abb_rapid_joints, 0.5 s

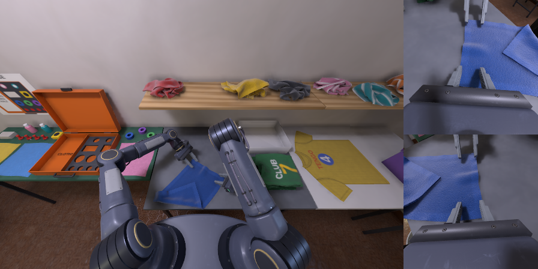R joints -29 77 -50 132 127 80 -173, 381 -98 25, 41 61 -68, 83 -56 0, 41. L joints 33 86 58 71 -43 74 -98, 483 52 26, -40 -61 -68, -83 56 -1, 41. Torso joints 519. Base. Head 0 48. Camera 52 1 771, 67 0 -74, 0 -100 0
T_ROB_R: MoveAbsJ [-29.4,76.7,-50.4,132.1,126.9,79.8,-172.8], vmax, fine, tool0;
T_ROB_R: g_MoveTo 40.7;
T_ROB_L: MoveAbsJ [33.1,86.5,58.4,71.4,-43.3,74.1,-98.3], vmax, fine, tool0;
T_ROB_L: g_MoveTo 41.1;
Set_torso [518.7];
Set_base [0.0,0.0,0.0];
Set_head [0.1,47.9];

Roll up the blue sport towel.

T_ROB_R: MoveAbsJ [-28.8,77.4,-50.0,131.6,127.3,79.9,-173.2], vmax, fine, tool0;
T_ROB_L: MoveAbsJ [33.1,87.1,58.0,71.0,-43.5,73.7,-98.8], vmax, fine, tool0;
Set_base [0.1,0.1,0.0];
Set_head [0.3,47.9];
